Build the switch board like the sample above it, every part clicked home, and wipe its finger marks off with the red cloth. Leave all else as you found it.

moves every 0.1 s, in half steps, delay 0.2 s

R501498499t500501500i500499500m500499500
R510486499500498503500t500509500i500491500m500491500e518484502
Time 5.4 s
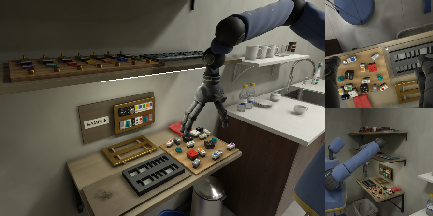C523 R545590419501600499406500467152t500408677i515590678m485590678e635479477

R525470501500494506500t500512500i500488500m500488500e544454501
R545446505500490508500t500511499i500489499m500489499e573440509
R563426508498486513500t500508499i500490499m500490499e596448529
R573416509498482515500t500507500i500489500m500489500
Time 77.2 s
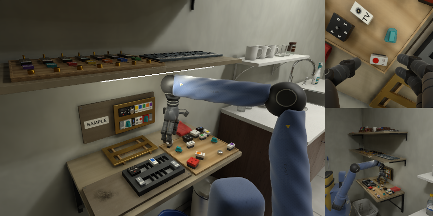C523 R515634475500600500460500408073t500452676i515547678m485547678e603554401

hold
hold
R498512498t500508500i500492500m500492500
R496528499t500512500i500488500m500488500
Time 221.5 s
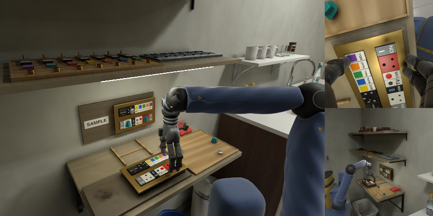C523 R513634429499600498528499404107t500431677i515561678m485560678e625553396

R552498521502528498500t500509500i500488500m500488500e538496471
R554498521500530498500t500509500i500488500m500488500e538502485
R553498525500530500500t500509500i500488500m500488500e539508497
R553500525500530500500t500509500i500495500m500495500
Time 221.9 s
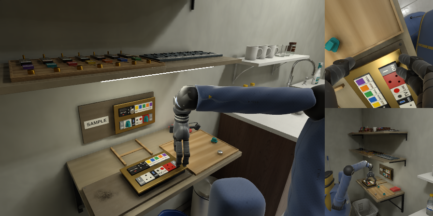C523 R525634434500600499507499400082t500441677i515547678m485545678e633553392

R553498523500530498500t500511500i500495500m500495500e533506492
R553498523502530498500t500511500i500496500e526494469
R551496523502528498500t500512500e527494465
R552496521500528498500t500504499i500495499m500495499e529502482
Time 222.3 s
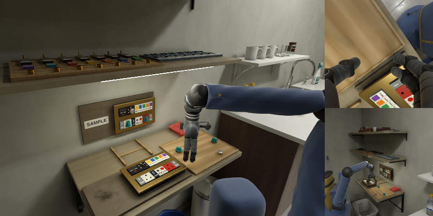C523 R537635440499600499484499401062t500453677i515538678m485537678e641554389

R553498525500530498500t500514496i500487497m500488497e531508494
R553500525500530498500t500504499i500497499m500498499e531510498
R551498523502530498500t500512498i500494499m500494499e531510498
R551498523502530498500t500496502i500507502m500507502e529510496
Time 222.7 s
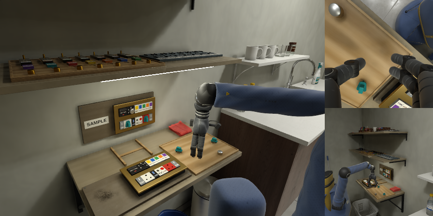C523 R549635446499600499463499407041t500466675i515529677m485529677e647555387

R551498523500528498500e527510496
R553498523500528498500i500506501e522502485
R553498523500530498500e514494470
R552500521500530498500e516496474
